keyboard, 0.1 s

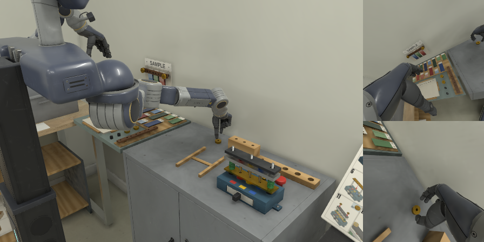R 154 603 1235, 0 100 0, 30 0 96, 42, tips 15 18 124, 24 75 126, 6 75 125, -10 40 66, -22 39 60. L -352 252 1256, 0 100 -1, -54 0 -84, 96, tips 15 12 123, 21 -106 124, 4 -106 125, -13 -107 122, -28 -104 102. Base. Camera 1555, -1 40 92, 100 2 0

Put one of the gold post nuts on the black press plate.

R> f2 x1
